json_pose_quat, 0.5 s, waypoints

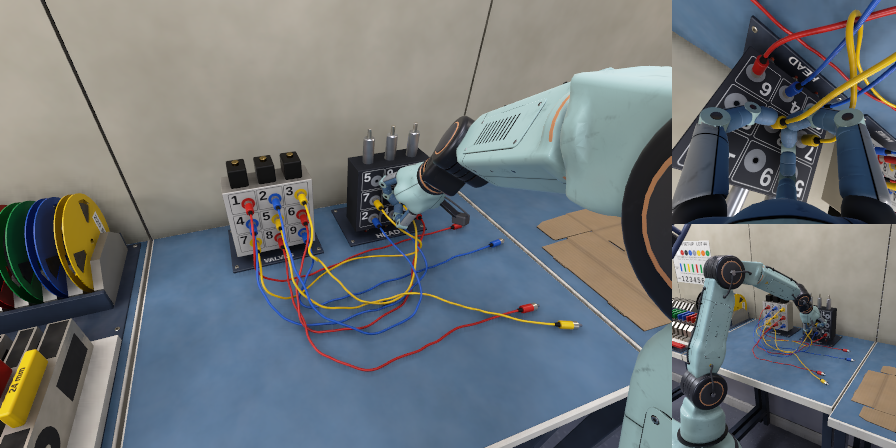R 575 -112 99, 66 1 -76, -9 99 -7, 8, tips 0 -17 134, 9 6 130, -3 8 130. Base. Head -18 38. Camera 76 183 488, 75 -24 -62, -31 -95 0
{"arm": {"position": [0.575, -0.112, 0.099], "rotation": [0.349, -0.056, 0.935, -0.015], "gripper": 0.008, "thumb": [0.000, -0.017, 0.134], "index": [0.009, 0.006, 0.130], "middle": [-0.003, 0.008, 0.130]}, "base": [0.000, 0.000, 0.000], "head": [-0.314, 0.664]}

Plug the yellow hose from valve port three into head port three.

{"arm": {"position": [0.576, -0.110, 0.100], "rotation": [0.356, -0.060, 0.932, -0.017], "gripper": 0.031, "thumb": [0.000, -0.023, 0.132], "index": [0.020, 0.011, 0.133], "middle": [-0.023, 0.013, 0.134]}}
